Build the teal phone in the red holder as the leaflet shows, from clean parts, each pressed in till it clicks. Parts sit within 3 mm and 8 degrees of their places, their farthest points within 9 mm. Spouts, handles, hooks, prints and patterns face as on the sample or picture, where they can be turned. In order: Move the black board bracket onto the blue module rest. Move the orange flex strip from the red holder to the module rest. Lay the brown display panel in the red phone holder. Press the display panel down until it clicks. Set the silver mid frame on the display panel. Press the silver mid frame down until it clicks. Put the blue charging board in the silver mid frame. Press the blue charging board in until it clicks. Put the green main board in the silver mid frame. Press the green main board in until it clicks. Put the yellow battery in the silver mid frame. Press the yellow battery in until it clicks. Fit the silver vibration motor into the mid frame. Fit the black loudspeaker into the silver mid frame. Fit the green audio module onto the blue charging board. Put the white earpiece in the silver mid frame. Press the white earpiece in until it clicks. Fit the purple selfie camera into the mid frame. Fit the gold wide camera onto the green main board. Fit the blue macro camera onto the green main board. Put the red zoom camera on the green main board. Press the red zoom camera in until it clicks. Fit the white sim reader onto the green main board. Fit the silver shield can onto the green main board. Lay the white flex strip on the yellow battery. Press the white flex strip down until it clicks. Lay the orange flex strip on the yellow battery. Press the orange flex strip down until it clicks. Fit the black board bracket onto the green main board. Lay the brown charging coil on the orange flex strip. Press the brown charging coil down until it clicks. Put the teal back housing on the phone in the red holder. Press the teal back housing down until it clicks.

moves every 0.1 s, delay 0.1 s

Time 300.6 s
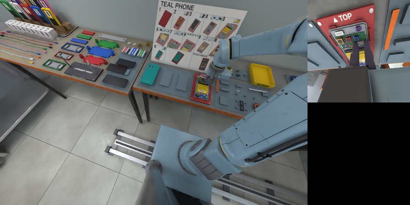C562 R574617346499600500596501471011e576518279

R500505500
hold
hold
R500506499
R500508499
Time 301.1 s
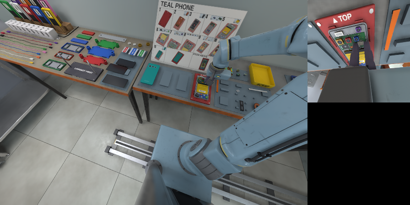C562 R574617346500600500596500471011e576519280

hold
R500507499
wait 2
R500504499499501501510
R499501500499501501505
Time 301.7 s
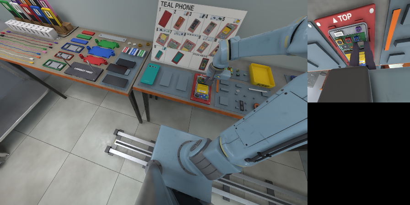C562 R574617346500600501596500471011e576519280

R499500500500500500500
hold
R499500500
hold
hold
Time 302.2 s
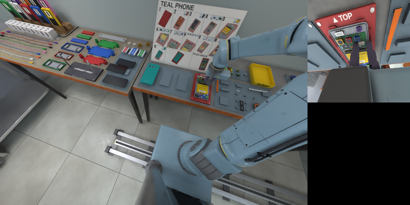C562 R573617346500600500596500470017e576518279

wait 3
R500493500
R502487500500499500504
R511485497500495500500
R522487493500491500500
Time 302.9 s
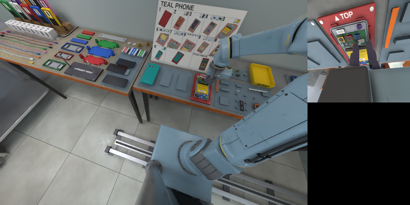C562 R574614346500600500596500471019e575518278

R535492488500485500500
R545497484500480500500
R551500483500478500500e518502488
R552501482500477500500e522503489
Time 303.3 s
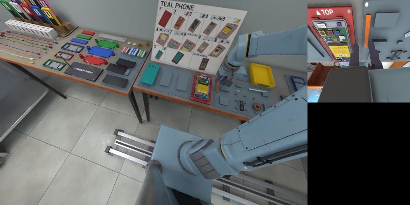C562 R585611342499600500599501488021e577517272

R550503483500478500500e522504490
R543505485500481499500
R531507489500486499500
R520507493500491500500
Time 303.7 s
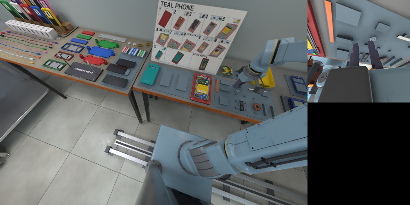C562 R607612335499600500598501521021e586519268

R509505497500496500500
R503502499
R500500500
hold
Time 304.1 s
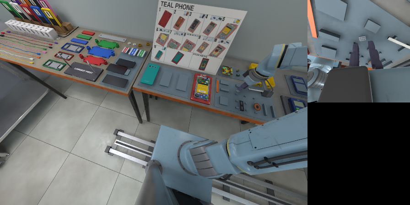C562 R615614332499600500595501532021e590520268

hold
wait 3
R500505500
R500509501
R500509501
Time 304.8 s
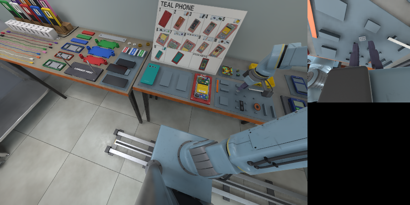C562 R615615332499600500595500532021e590520268

R499508500500499499500
R500508500
R500507500
R500505500
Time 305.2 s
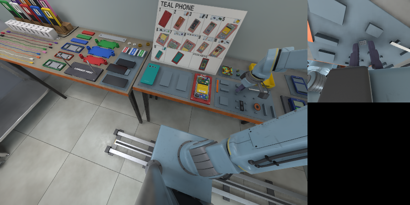C562 R615619332500600500594500533021e592521269

R500503500
R500502500
hold
hold
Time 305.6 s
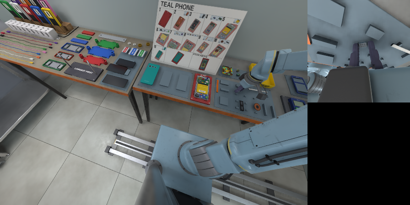C562 R615620332500600500594500533021e593522270

hold
hold
R500499500
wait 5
R500501500
hold
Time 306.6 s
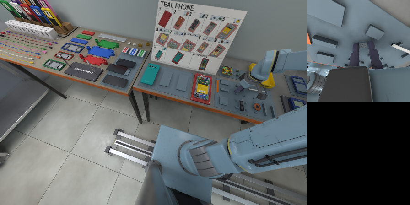C562 R615620332500600500594500533021e592522270

hold
hold
R500500500500500500479
hold
hold
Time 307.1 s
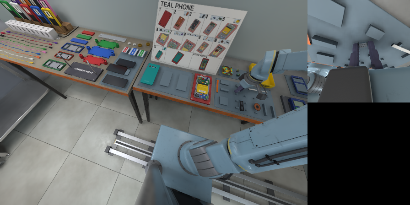C562 R615620332500600500594500533018e593522270

hold
hold
hold
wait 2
R500493500
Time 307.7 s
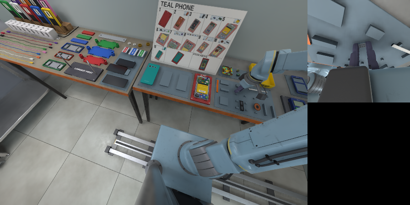C562 R615620332500600500594500533015e592522270

R498486501500501500500
R490481503500504500500
R480480507500507500500
R467485512500511500500
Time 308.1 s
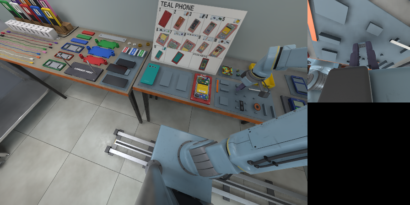C562 R613615333500600500595500530015e589520269

R457492515500515501500
R451497516500518501500
R449499517500519500500
R448501518500518500500e488500512
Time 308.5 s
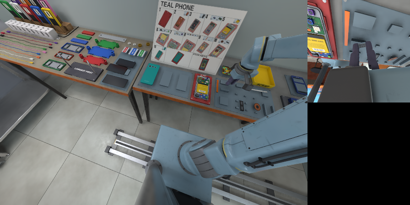C562 R596611338500600500600500509015e579517271

R449502518500518500500e492501513
R453503516500517501500
R459504514500515501500
R471506510500511500500
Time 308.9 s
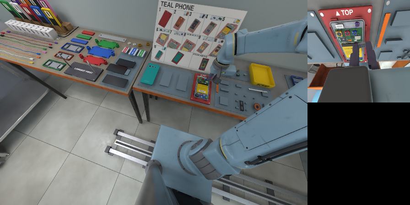C562 R573611346500600500598500482015e574517276

R481507507500507500500
R491505503
hold
R500500500
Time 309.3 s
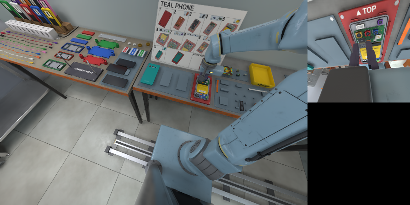C562 R564614349500600500596500471015e573518281

hold
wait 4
R500503500500501500500
R500506500
R500507500
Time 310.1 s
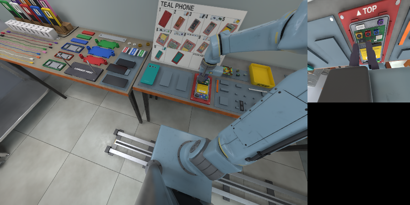C562 R564615349500600500595500470015e573519281

R501506499
hold
hold
R500500500
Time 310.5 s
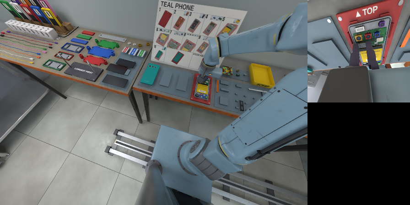C562 R564617349500600500595500470015e574519283

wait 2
R500501500
R500502500
R500504500
R500505500
hold
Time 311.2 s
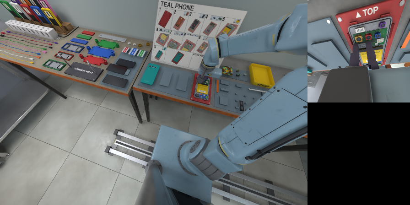C562 R564618349500600500595500470015e574519283

hold
R500502500500500501510
R499501500500500501505
R499500500
R499500500
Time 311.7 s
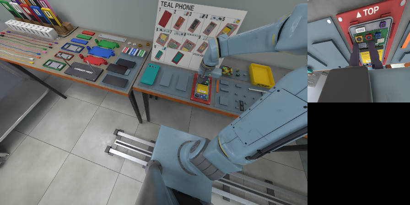C562 R564617349500600500595500470021e574519283

hold
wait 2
R500493500
R502487500500501500490
R512485498500507499500
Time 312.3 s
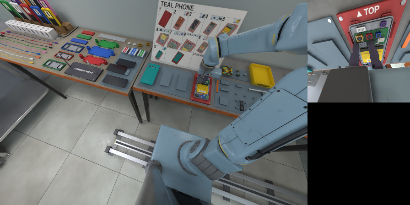C562 R564616349499600500595501470021e573519282

R524487495500515499500
R539491492501523499500
R551496491501530499500
R558498489501535499500
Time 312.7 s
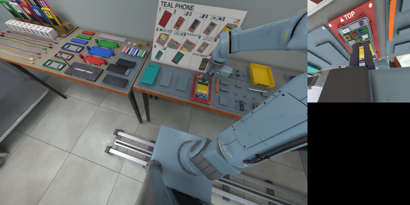C562 R574611347501600501587499451011e572517277

R560499488501536499500
R562500488501537499500e517504497
R562501488501537499500e520505499
R562501488501536499500
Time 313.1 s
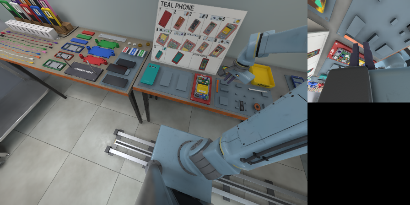C562 R600610342502600501548500412011e577518275

R561502488502536499500
R556503489502533499500
R547502490501528499500
R535503493501521499500
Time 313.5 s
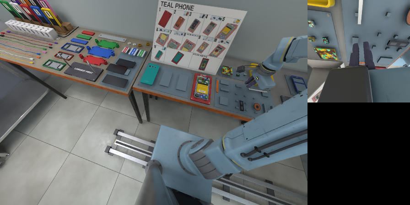C562 R627611337504600502497502400011e586521276

R522504496501514499500
R511503498
R503501499500502500500
hold
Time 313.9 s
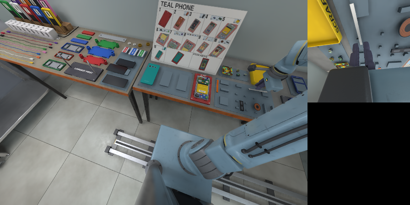C562 R638612335505600502474503404011e591523278

hold
R500500501
hold
hold
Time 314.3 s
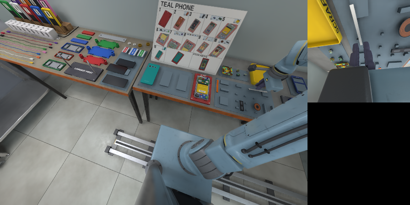C562 R638612335505600502473503404011e591523278

hold
R507505498500499500500
R513509497
R514509497
R511507498
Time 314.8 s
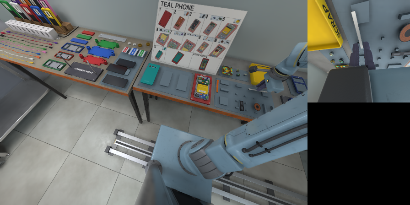C562 R641614335505600502474503404011e593524278

R507507499
R502507500
R500505500
R500504500
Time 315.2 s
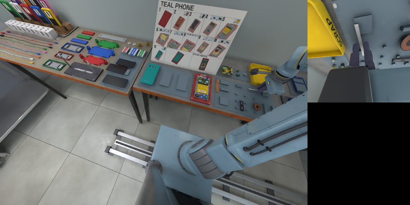C562 R644617334505600502474503404011e596526279

hold
hold
hold
R500500500500500500497
hold
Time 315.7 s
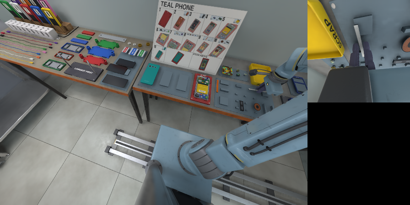C562 R644618334505600502474503404011e596526280

hold
R500500500500500500497
hold
hold
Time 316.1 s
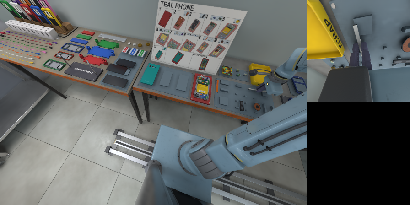C562 R644618334505600502474503404006e596526280

hold
hold
R500493500
R498486500500498500500
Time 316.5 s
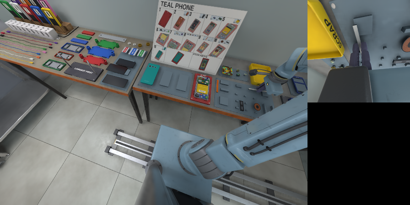C562 R644618334505600502474503404006e596526280

R488484500500493500500
R475485501499486500500e486491489
R460489501498477501500
R449494501498470501500
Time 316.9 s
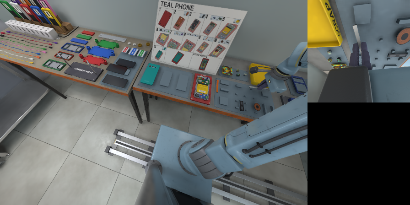C562 R638612334505600502485503401006e591523276

R441497502499465501500
R439499501499463501500
R439500501498463501500
R437501501498463501500
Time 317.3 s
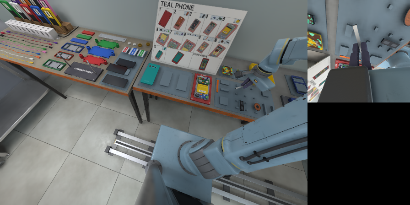C562 R614610334503600502535501406006e580518272

R439501502499464501500
R439502502499464502500
R444503501499467502500
R452504501500472501500
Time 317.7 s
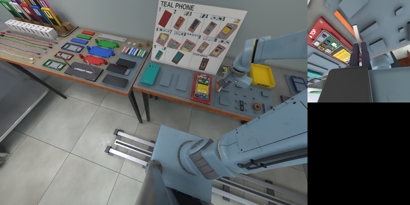C562 R586611335501600501580499440006e569515269

R464505501500479501500
R478507500500487501500
R489506500500493501500
R496502500500498500500
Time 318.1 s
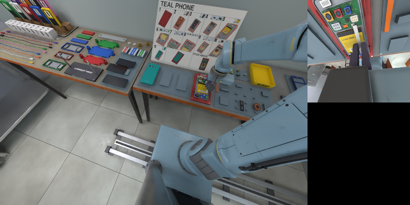C562 R570613335500600501595500469006e565514269

hold
R501499500
hold
hold
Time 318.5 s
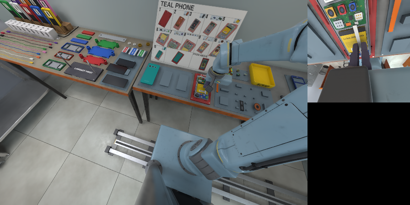C562 R569614335500600501596500471006e565514269

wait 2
R500503500
R500506499501500500500
R501507499
R501505499501500500500
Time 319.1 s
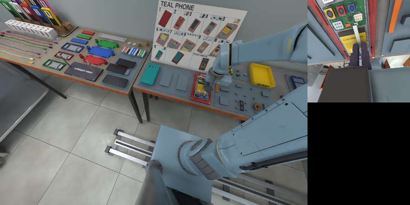C562 R569615335500600501596500471006e566514269

R500503500
hold
hold
R500501500
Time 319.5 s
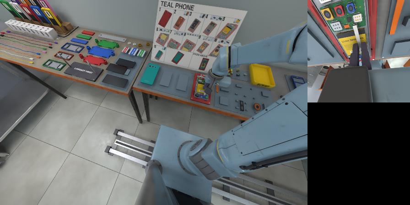C562 R569616334500600502596501471006e566514270

R501502500
R501504500
R500505499
hold
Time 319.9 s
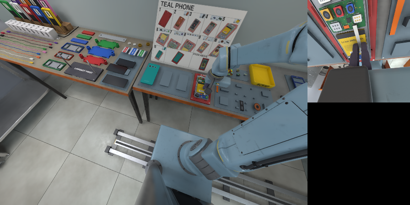C562 R570617335500600502596501471006e567515271

hold
R501507499e507502503
R501509499
hold
hold
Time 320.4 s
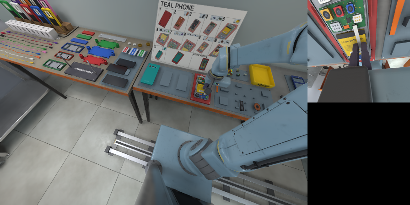C562 R570617335500600502596501471006e568515271

R500505499500500500506
R499502500
R499501500
R500500500
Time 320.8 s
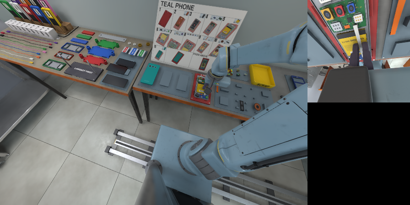C562 R569617335500600502596500471011e567515270

hold
hold
R499496500499500500500
R500493500498500500500
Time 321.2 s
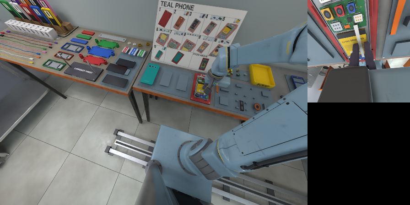C562 R569617335500600502596500471012e567515270

R503495500
R506500498
R506501498
R504501498
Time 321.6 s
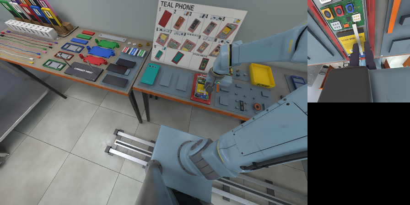C562 R570615334500600500596500471012e567514270

R502503499
R501505500
R501506500
R500505499
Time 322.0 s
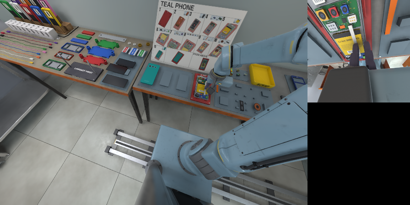C562 R572616334500600500596500471012e568515270

R500505499
hold
hold
R500499500
R503493500499500500503
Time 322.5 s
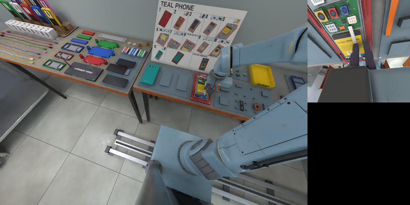C562 R572617334500600501596500471012e568515270

R519488502499500500503
R535488505
R538496505
R530504504
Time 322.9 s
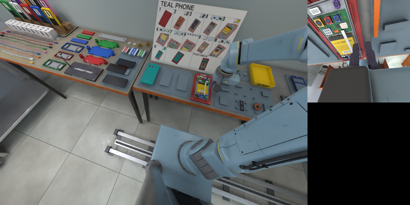C562 R580613335500600499596500471015e569515269

R517504502
hold
R500500500501501500500
hold
